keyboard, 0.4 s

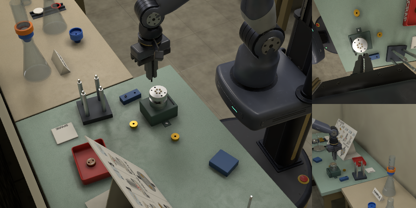R -30 845 951, 0 100 0, -83 0 -56, 7. Base. Camera 1009, -1 72 70, 100 2 0

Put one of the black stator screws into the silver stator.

> d27 f18 s29 e4 x7
